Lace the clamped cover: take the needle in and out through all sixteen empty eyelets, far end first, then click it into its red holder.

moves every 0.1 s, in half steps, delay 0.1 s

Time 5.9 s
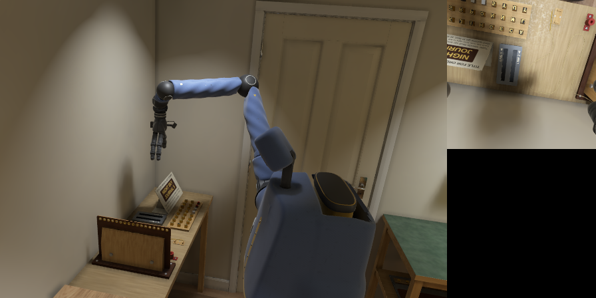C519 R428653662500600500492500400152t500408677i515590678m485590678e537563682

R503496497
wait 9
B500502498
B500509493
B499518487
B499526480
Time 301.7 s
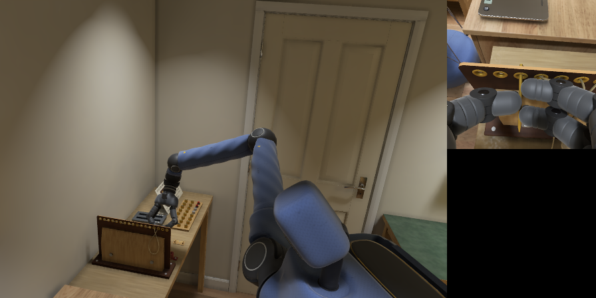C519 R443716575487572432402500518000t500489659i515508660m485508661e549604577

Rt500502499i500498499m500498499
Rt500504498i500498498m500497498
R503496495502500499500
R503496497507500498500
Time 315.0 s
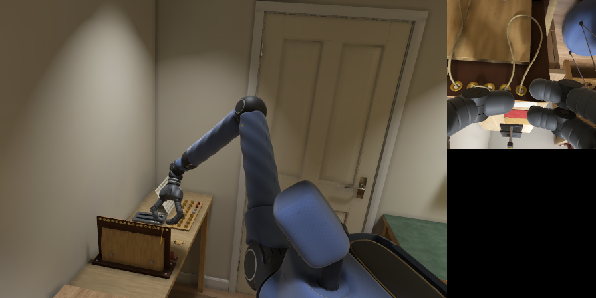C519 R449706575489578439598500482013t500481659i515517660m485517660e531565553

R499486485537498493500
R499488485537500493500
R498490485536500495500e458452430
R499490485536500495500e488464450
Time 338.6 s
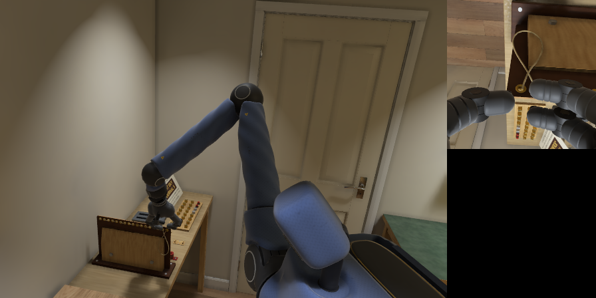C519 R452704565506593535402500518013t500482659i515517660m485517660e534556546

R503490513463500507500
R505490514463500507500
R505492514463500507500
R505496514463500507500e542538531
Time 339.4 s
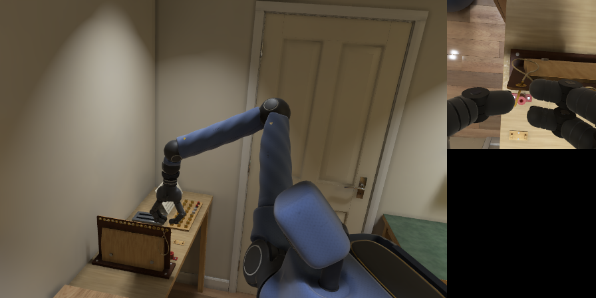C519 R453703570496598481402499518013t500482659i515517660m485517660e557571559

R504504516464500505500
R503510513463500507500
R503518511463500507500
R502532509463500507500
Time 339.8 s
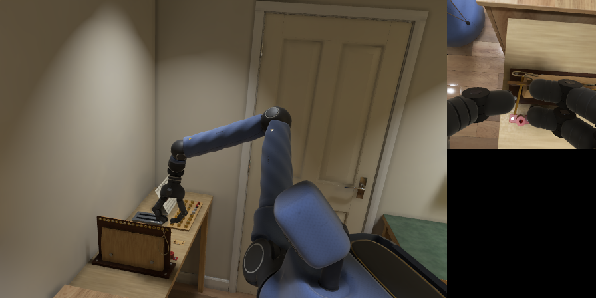C519 R453705573491589455402500518013t500482659i515517660m485517660e559583566

R500542506466500506500
R499542504470500505500
R500534502476500504500
R500518500487500503500
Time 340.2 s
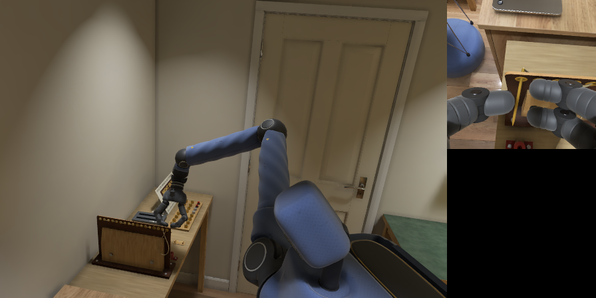C519 R453714575488575435402500518013t500482659i515517660m485517660e556596574

hold
hold
R507502489500500500500t500504500i500497500m500497500
R508508485t500506500i500495500m500495500
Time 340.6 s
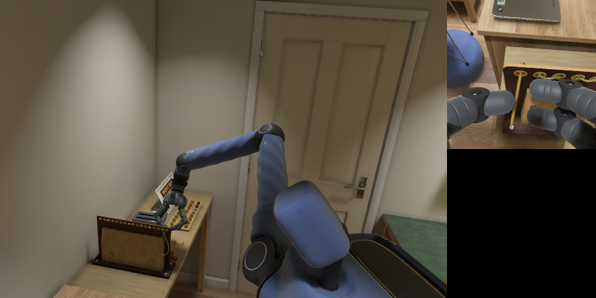C519 R453715574487572432402500518012t500482659i515517660m485517660e557598575

R507506489
Rt500504500i500495500m500495500
Rt500504500i500495500m500495500
Rt500504500i500495500m500495500
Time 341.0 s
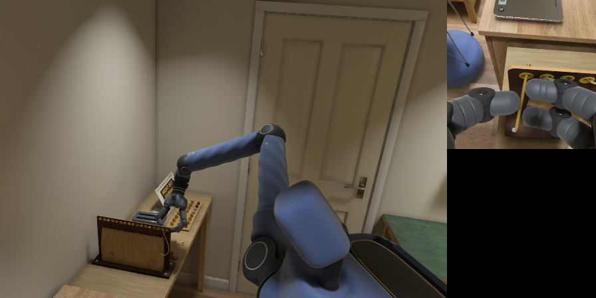C519 R454717573487572432402500518001t500488659i515512660m485511660e558598575

Rt500504500i500500499m500495500
Rt500499499i500500499m500495500
Rt500502498i500497498m500498499
Rt500503497i500495498m500498498
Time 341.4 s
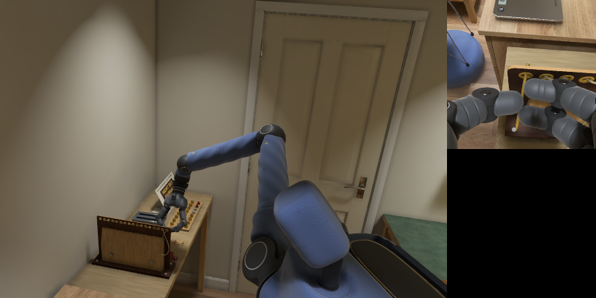C519 R454716573487572432402500518000t500489659i515512660m485507660e558598575

R501498496502500499500t500504498i500496499
R500498498506500500500
R502500500509500498500
R504502507511500499500
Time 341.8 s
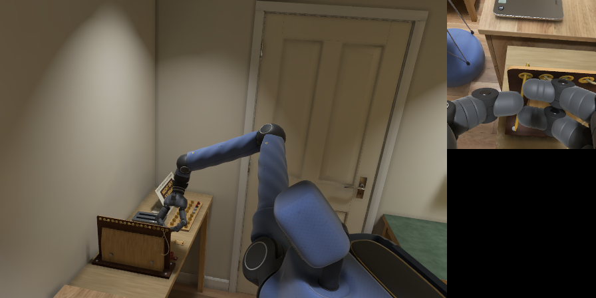C519 R454716573488574434402500518000t500490658i515510660m485507660e557597574

R504510516511500499500
R506514524511500499500
R510504535513498499500
R516490545517498498500
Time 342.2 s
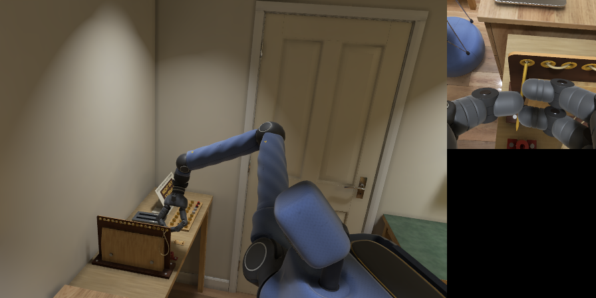C519 R455719577489578439402500518000t500490658i515509660m485508660e556595573

R520466552525496498500
R525442558533494498500e481424460
R525422564541492502500e493410447
R522406569545490509500
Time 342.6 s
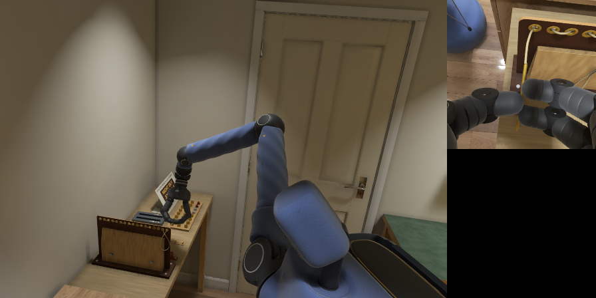C519 R459711591492589456401498514000t500490658i515509660m485508660e554578564

R508398574547488520500
R497396578546486532500
R485396579544482546500
R476396579544478556500
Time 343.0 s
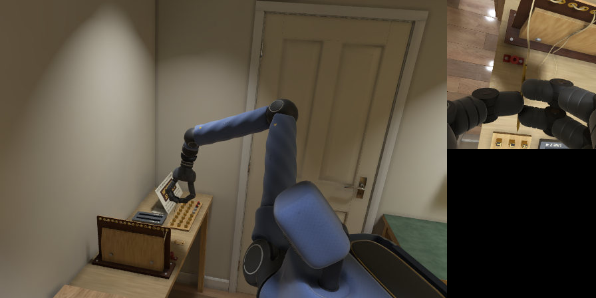C519 R459690608477596486403477500000t500491658i515509660m485508660e571567554

R471396582545478561500e625542494
R470400579543478560500
R469404577541478560500
R467404576541478560500
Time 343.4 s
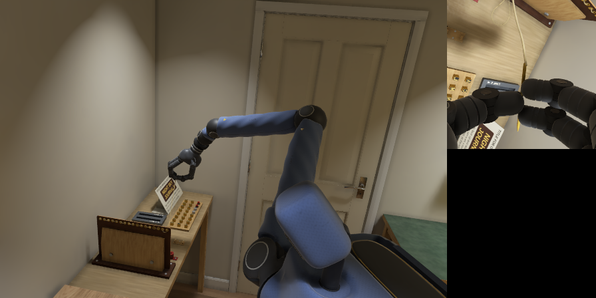C519 R452668626439579507423443471000t500491658i515509660m485508660e596578553

R468402579541480560500
R473398576539480559500e553618542
R487392569536482552500
R502388558531486543500
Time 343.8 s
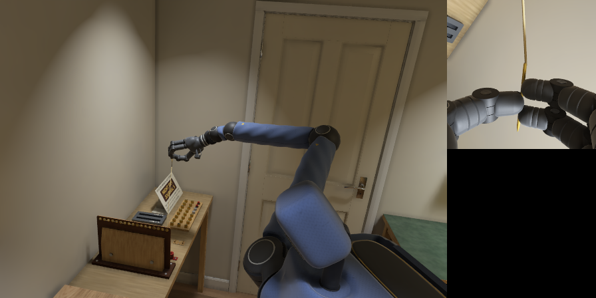C519 R445646644411544513457430443000t500491658i515509660m485508660e609598559

R518378544522488534500
R533374535516492527500
R544368531515494522500e509526506
R548370531514494520500e503516505
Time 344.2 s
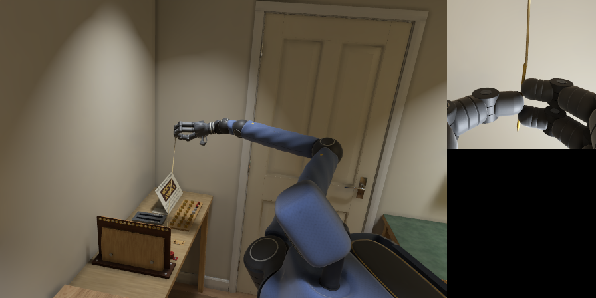C519 R451619654403522511477433430000t500491658i515509660m485508660e613605559

R546370530512494519500e496514507
R546370530510496519500
R546372530510496517500
R547372528512494517500
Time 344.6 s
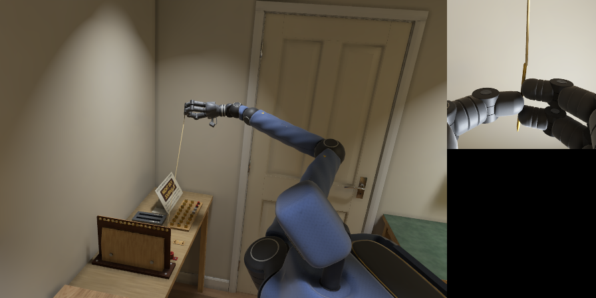C519 R461591661401508508488437424000t500491658i515509660m485508660e613606560

R547370528512494517500
R546372530512496517500
R549370529512496519500
R550370523512496519500
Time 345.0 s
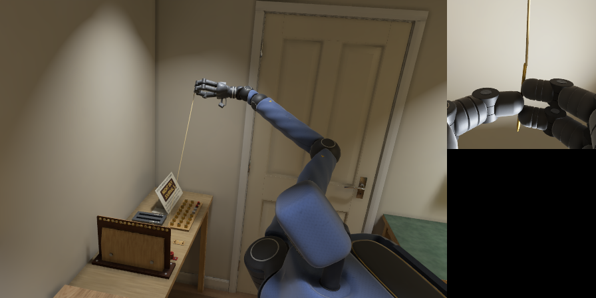C519 R471566668400497505497442419000t500491658i515509660m485508660e610606562

R554374515510496517500
R562376509511496515500
R570378501511496515500
R576382494511496515500
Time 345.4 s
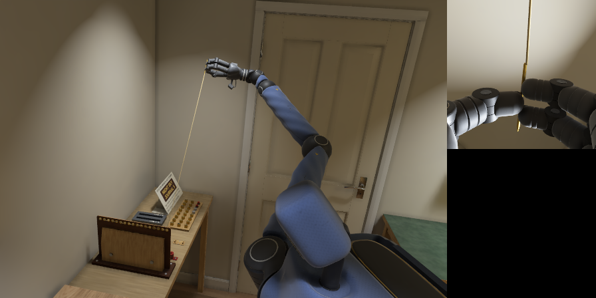C519 R485536672401485500508450414000t500491658i515509660m485508660e600602565

R568396492509496515500
R558412492507496512500
R541436492506498510500
R525458492504500507500
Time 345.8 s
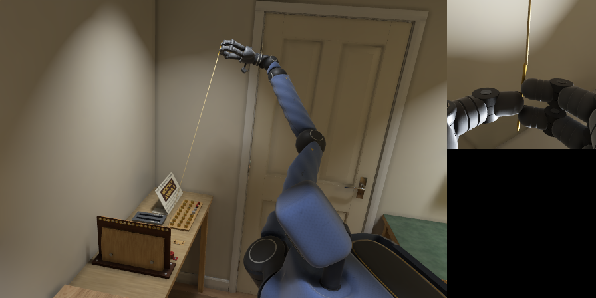C519 R500515671403477496514456411000t500491658i515509660m485508660e593597566

R512476495
R503490495
Rt500502499
hold
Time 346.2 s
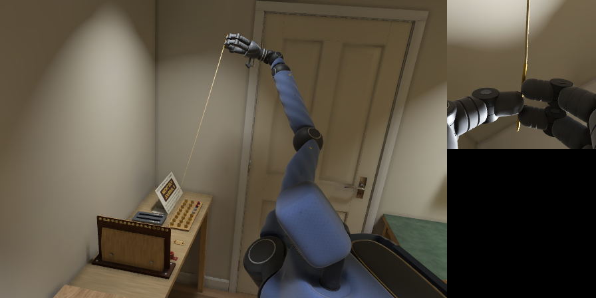C519 R503511671403474496515458411000t500491658i515509660m485508660e593597566

R495496495
hold
hold
hold
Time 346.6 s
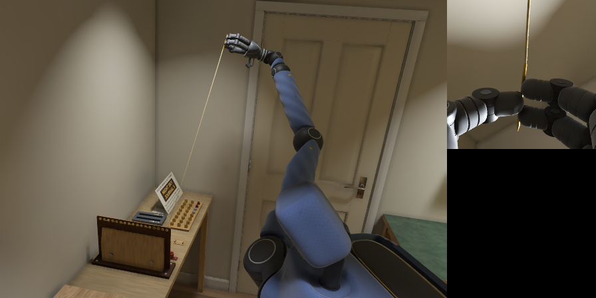C519 R503510671403474496515458411000t500491658i515509660m485508660e593597566

hold
R486508488498500500500
R474524479492500500500
R458544469484500498500
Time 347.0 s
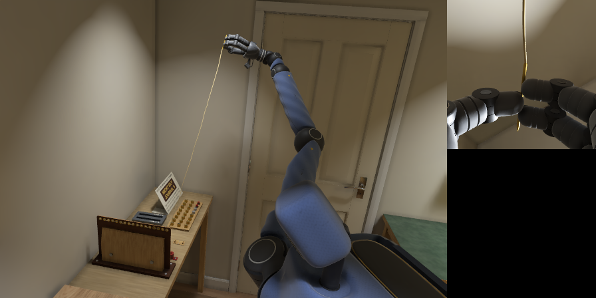C519 R501512670403474496515457411000t500491658i515509660m485508660e594597566

R442564461478500497500e556538489
R424582450472500495500
R413596443468502494500
R409602442467502494500
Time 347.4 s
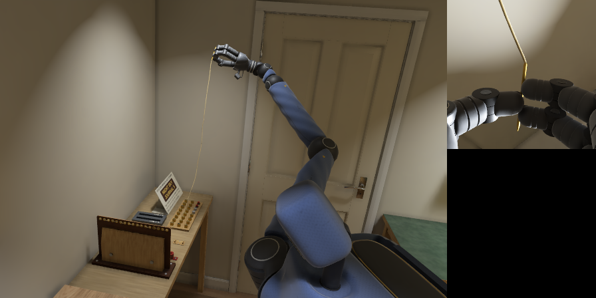C519 R486531661403476502513439422000t500491658i515509660m485508660e612608562

R409602442467500494500
R409602442467500494500
R407604442467502494500i500497498e511536507
R409600442467502492500
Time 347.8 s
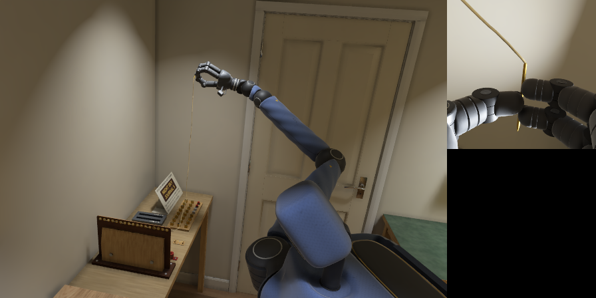C519 R466554649402480509510420440000t500491658i515509660m485508660e618618561

R410598440467500492500
R409598442467500494500
R411600445467500494500e481530520
R411602445468502494500
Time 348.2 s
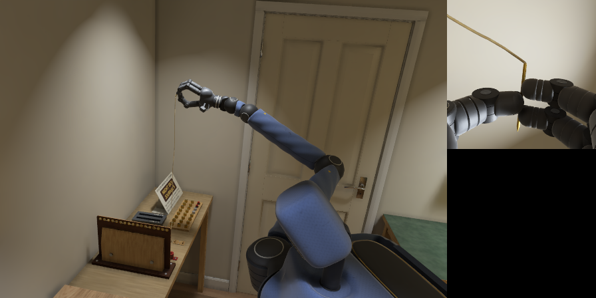C519 R447576638402488514506408462000t500491658i515509660m485508660e617625564

R409600442468502494500
R411598443467500494500
R413602443465500493500e458528529
R424606448459496490500e461524525
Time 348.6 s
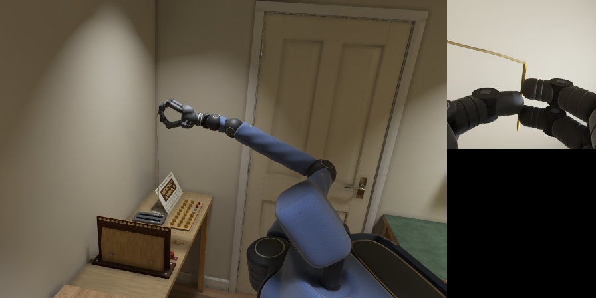C519 R428599626402495517503401487000t500491658i515509660m485508660e611632569

R438608452453490488500e463528524
R458616461444482486500
R475624467433474481500
R492630475425468479500
